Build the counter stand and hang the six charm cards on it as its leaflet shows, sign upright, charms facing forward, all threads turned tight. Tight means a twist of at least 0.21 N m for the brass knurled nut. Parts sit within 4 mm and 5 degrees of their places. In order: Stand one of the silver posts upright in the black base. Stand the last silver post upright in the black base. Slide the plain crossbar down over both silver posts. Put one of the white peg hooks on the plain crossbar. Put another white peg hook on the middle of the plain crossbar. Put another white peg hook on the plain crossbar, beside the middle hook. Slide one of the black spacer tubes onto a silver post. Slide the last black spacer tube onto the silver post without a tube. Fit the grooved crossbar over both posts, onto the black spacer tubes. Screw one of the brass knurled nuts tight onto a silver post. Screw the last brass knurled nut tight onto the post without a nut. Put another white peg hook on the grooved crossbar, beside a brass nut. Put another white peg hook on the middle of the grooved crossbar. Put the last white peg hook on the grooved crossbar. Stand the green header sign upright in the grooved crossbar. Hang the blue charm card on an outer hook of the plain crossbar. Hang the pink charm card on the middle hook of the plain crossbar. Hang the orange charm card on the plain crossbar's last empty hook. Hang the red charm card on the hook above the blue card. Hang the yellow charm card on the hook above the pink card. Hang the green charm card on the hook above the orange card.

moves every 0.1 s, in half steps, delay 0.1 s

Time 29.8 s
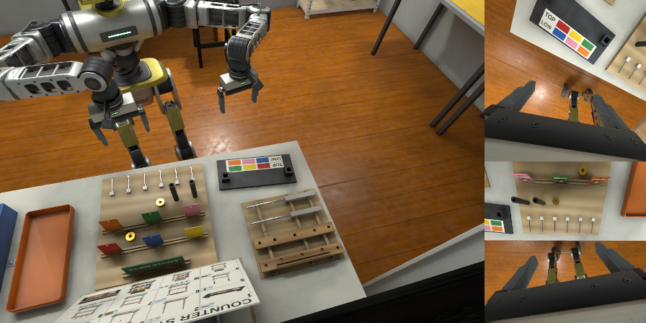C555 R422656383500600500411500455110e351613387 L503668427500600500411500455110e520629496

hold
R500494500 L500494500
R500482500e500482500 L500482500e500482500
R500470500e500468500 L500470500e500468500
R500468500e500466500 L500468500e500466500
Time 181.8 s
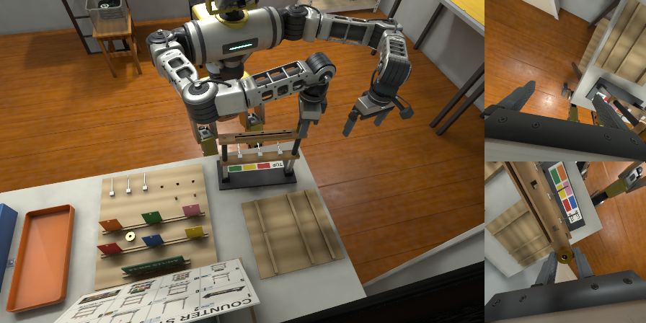C555 R551657392500600498507502600032e482614375 L600661398500600500408500462110e622623465

R500500500501544499468
R500500500501586499500e497492500
R500500500501604499500
R500502500500604500500
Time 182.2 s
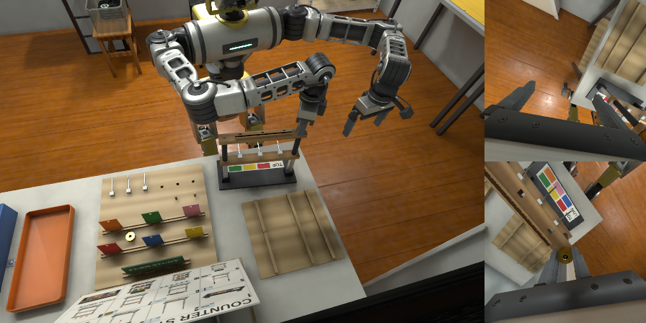C555 R551657392501600499536501593025e481613375 L600661398500600500408500462110e622623465

R500502500499604499500e499488501
R500502500499604499500
R500502500501604499500
R500502500501604499500
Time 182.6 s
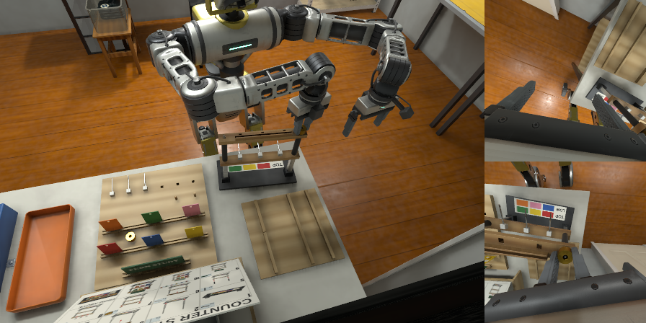C555 R551657392501600498591500541025e481611376 L600661398500600500408500462110e622623465

R500502500500604497500
R500502500500604497500e499488501
R500502500500606497500
R501502499500606497500
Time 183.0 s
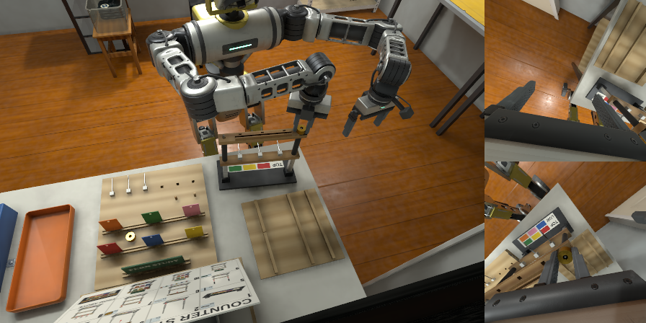C555 R551657392500600498594499466025e481610376 L600661398500600500408500462110e622623465

R501502499500604497500
R503502500500604497500e499490501
R503502500500604497500
R500502500500604497500
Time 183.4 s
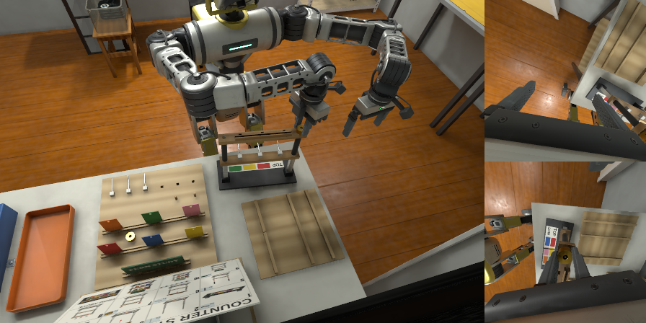C555 R551657392500600498543499410025e481608376 L600661398500600500408500462110e622623465

R500502500500604497500e496486502
R501502499500604497500
R501502499499604499500
R501502499499600499500
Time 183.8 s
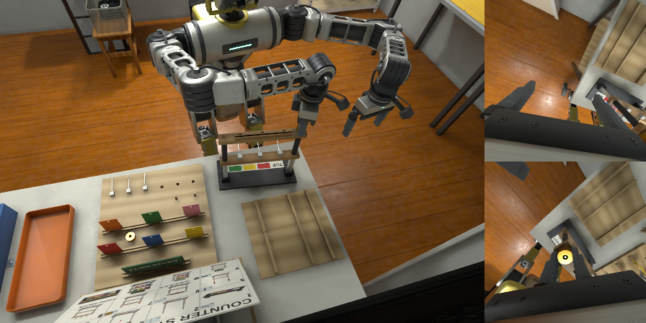C555 R551657392500600499468499405025e481606377 L600661398500600500408500462110e622623465

R500502500499576499500e497486503
R500502500499550499500
R500500500499536499500
R501500499499534499500
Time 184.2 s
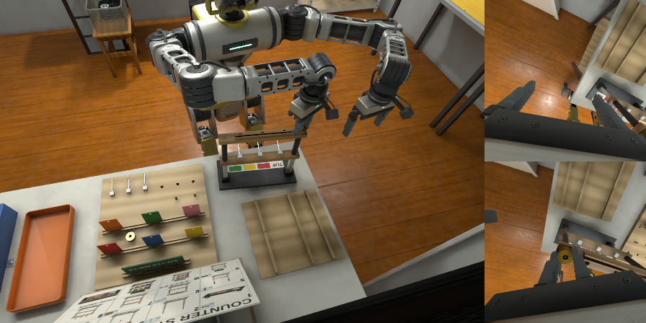C555 R551657392500600499422499437025e481603377 L600661398500600500408500462110e622623465

R500500500499534499500
R500500500499534499500
R500500500500534500500
R499500499500534500500
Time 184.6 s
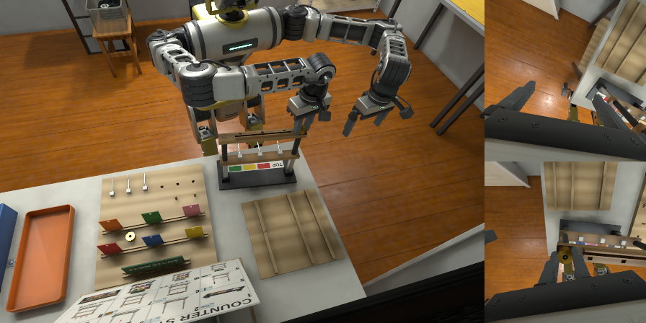C555 R551657392500600498409499459025e480603377 L600661398500600500408500462110e622623465

R500500500500534500500
R500500500500534500500
R500500500499534499500e497490503
R500500500499534499500
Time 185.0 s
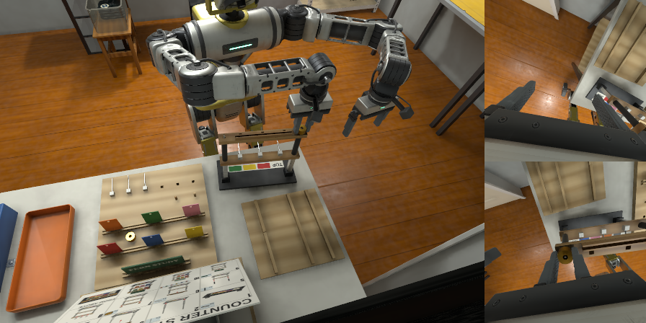C555 R551657392500600499401499483025e480602378 L600661398500600500408500462110e622623465

R500500500500534500500
R500500500501534499500
R500500500501534499500
R500500500500534500500
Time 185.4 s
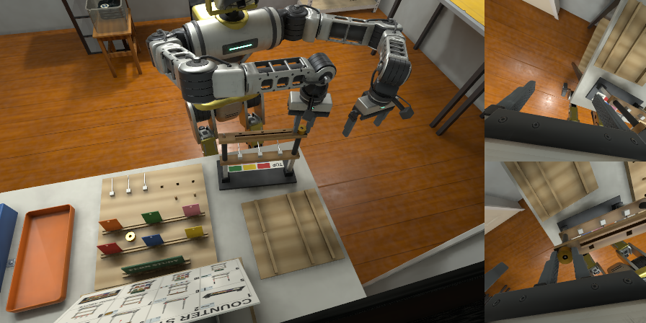C555 R551657392500600498400500508025e480601378 L600661398500600500408500462110e622623465

R500500500500526500500
R500500500500492500500
hold
hold
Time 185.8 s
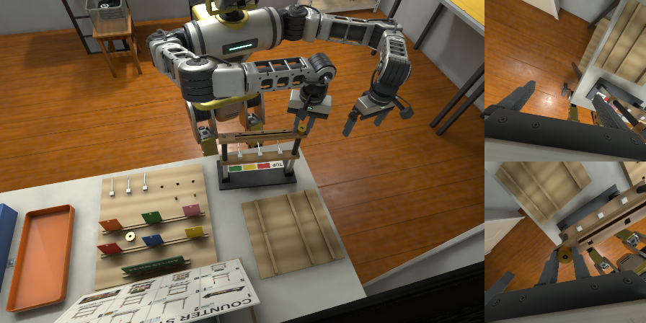C555 R551657392500600499402500519025e480601378 L600661398500600500408500462110e622623465

hold
hold
R500500500500512500500
R500500500500522500500
R500500500500520500500
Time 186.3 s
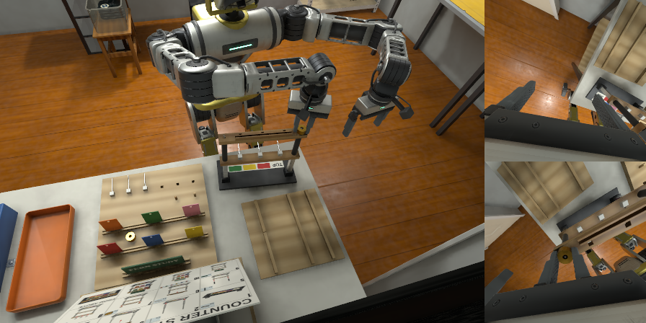C555 R551657392500600499402500520025e480601378 L600661398500600500408500462110e622623465

hold
hold
hold
hold
R500500500500502500510
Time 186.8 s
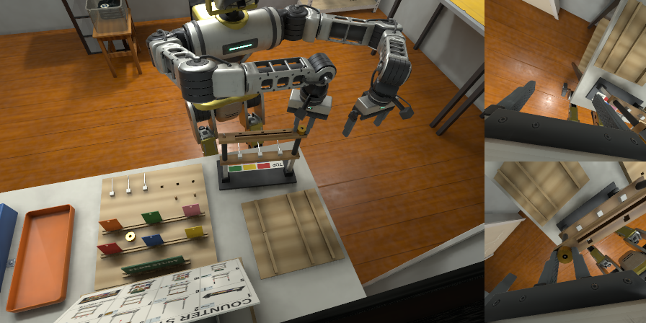C555 R551657392500600499404500527026e480601378 L600661398500600500408500462110e622623465

R500500500500502500507
hold
hold
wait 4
R500486500
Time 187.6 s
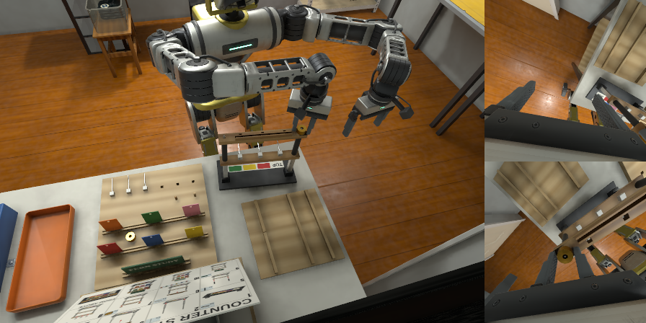C555 R551657392500600499404500528033e480601378 L600661398500600500408500462110e622623465

R499472499500498500500
R490466496500494500500
R477470490500488500513
R454474474500480500500e451486482
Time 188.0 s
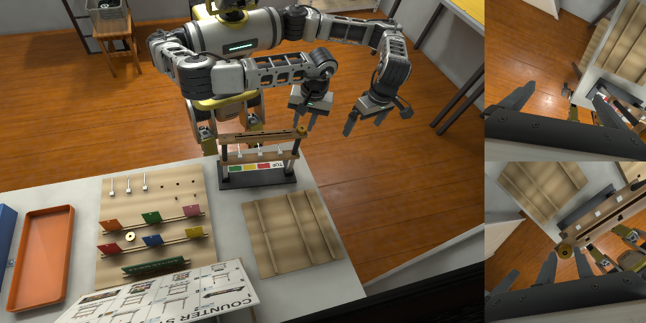C555 R550652391500600499403500526033e479599378 L600661398500600500408500462110e622623465

R429480456501474499500e425492472
R413490444503470500500e409502469
R408504440501470501500
R412518439500472503500
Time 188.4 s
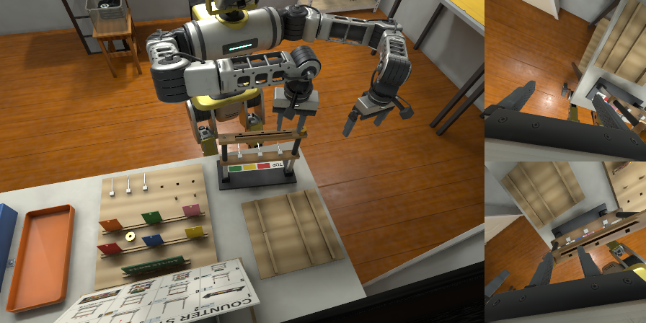C555 R536648383501600499400501508046e465597373 L600661398500600500408500462110e622623465

R414528440500474500500
R414538440500478500500
R415542441501482501500
R417548446501486501500e421526501
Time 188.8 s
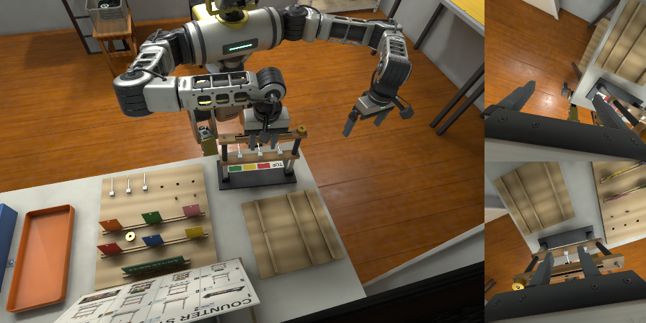C555 R517654370501600500401501489046e445604369 L600661398500600500408500462110e622623465

R417550448500488500500e421526506
R414552451499492501500
R414552454499496501500
R414554454
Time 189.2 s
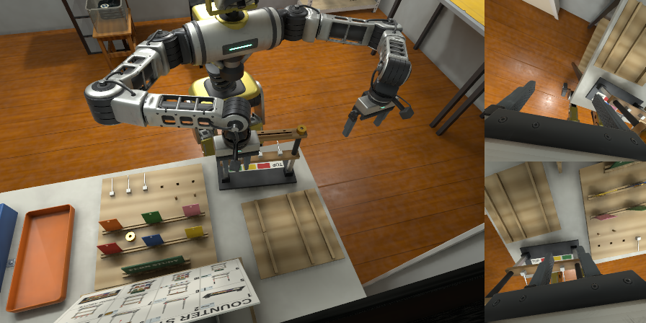C555 R499664359500600500402501480046e428610370 L600661398500600500408500462110e622623465

R415554457
R412552460500500500500
R409552460
R411552461e445520531
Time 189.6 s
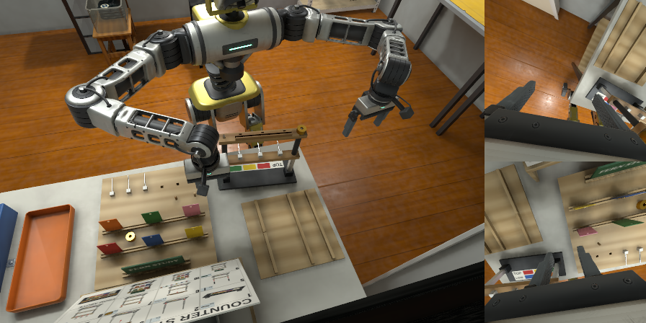C555 R481676350500600500402500479046e413618375 L600661398500600500408500462110e622623465

R409552463e449516532
R408548464e455514532
R406548466
R405548467
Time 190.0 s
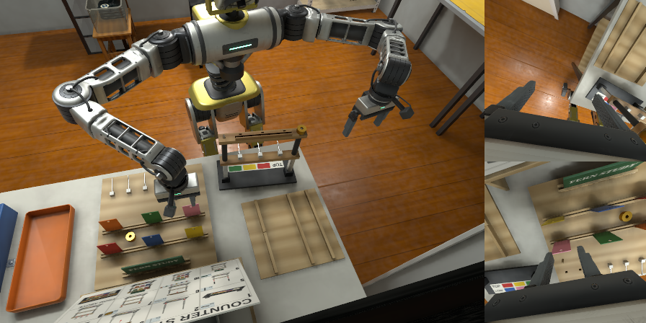C555 R461687342501600500402501479046e401622382 L600661398500600500408500462110e622623465

R405548467
R404546469
R402544470
R404542472
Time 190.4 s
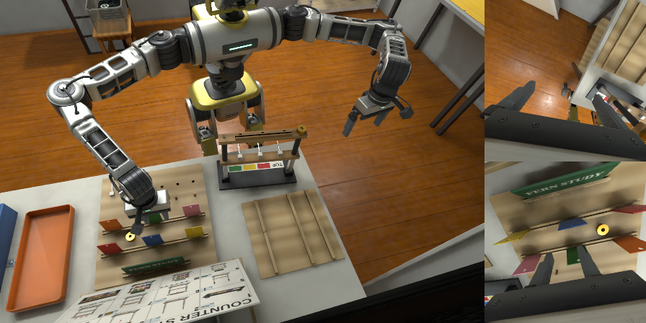C555 R440697335501600500402501479046e394625388 L600661398500600500408500462110e622623465

R410540474
R431532480
R454524488
R478512494
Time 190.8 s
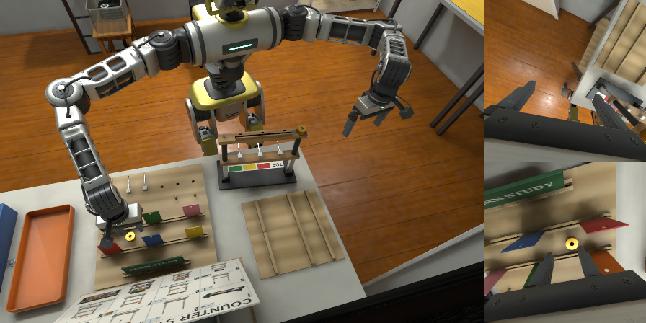C555 R421706330501600500402501479046e391628391 L600661398500600500408500462110e622623465

hold
R500500500
hold
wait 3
R500508500
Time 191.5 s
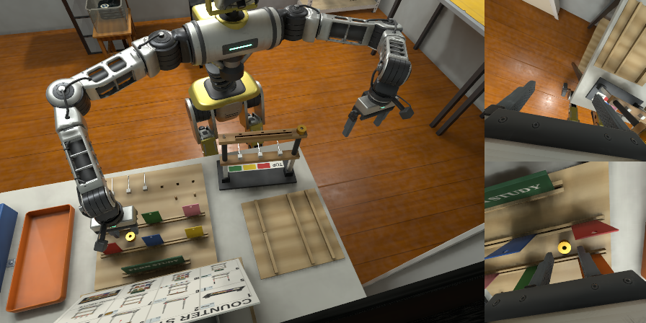C555 R418708329500600500402500479046e391628391 L600661398500600500408500462110e622623465

R501518499e505498494
R503530500e509502490
R503532497e511506488
R500530500
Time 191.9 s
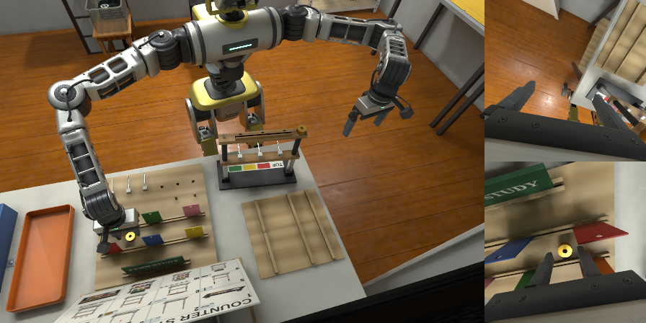C555 R419712329500600500402500479046e392628390 L600661398500600500408500462110e622623465

R500522500
R500512500
R500504500
hold
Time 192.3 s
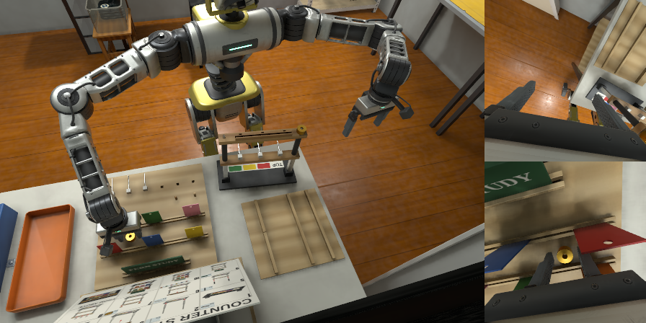C555 R419716329500600500402500479046e394630389 L600661398500600500408500462110e622623465

R500500500500500500460
R500500500500500500460
R500500500500500500468
hold
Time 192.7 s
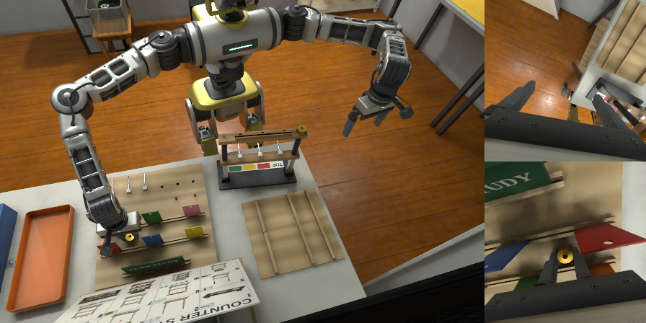C555 R419716329500600500402500479027e394630389 L600661398500600500408500462110e622623465

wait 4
R500484500
R500470500500498500500
R503458500500488500500
R507452501500474500500
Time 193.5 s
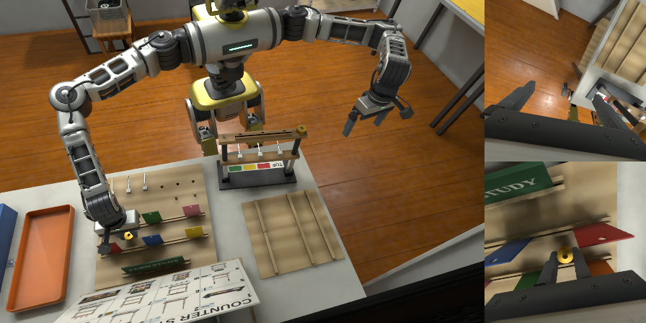C555 R419712329500600500403500477027e393629389 L600661398500600500408500462110e622623464

R519436503500454500500
R531424507500436500500
R544418514501426501500
R553418522501422501500
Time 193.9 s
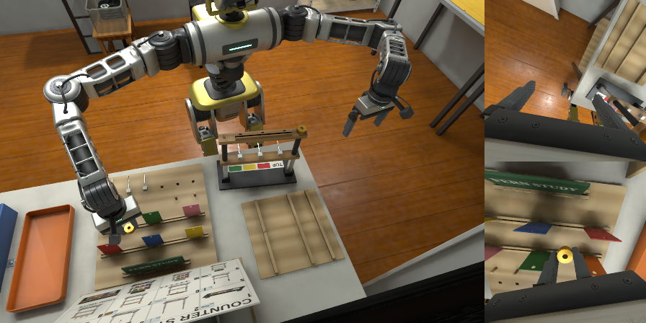C555 R424698330500600500418500443027e391626391 L600661398500600500408500462110e622623465

R559422527500420500500
R561428534500420500500e501480501
R565432541500420500500e504480496
R568434544501420499500e508484491
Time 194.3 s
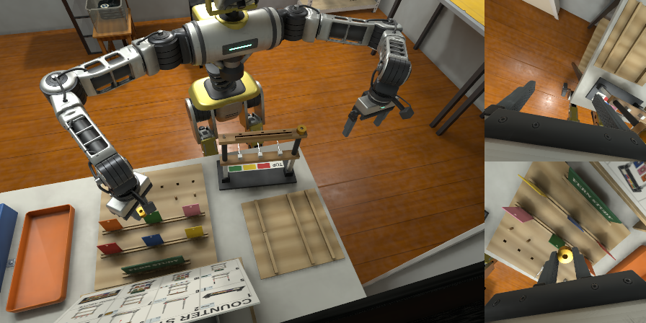C555 R437681336500600500464499407027e390622392 L600661398500600500408500462110e622623464

R570438548501422499500e514482488
R570442551500422500500
R570446556500420500500
R571448559501420499500
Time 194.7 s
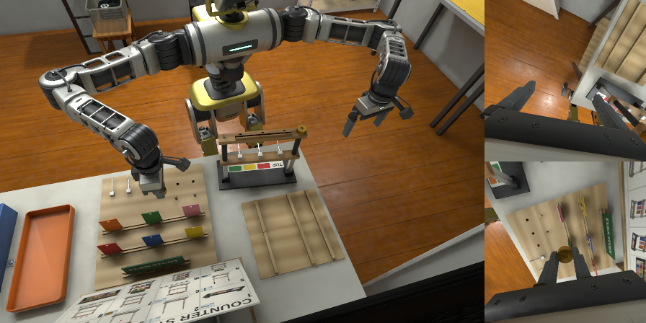C555 R452668347500600499523499403027e393619390 L600661398500600500408500462110e622623464

R572452561500422500500
R571456562500422500500
R569460563501420501500
R569462563503420500500
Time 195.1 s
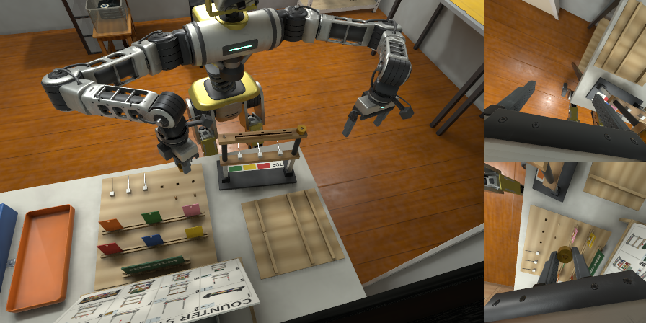C555 R467658360500600499574500432027e399615385 L600661398500600500408500462110e622623464

R569466563501422499500e548470471
R568472562501422499500
R564478561500422500500
R558484556500422500500
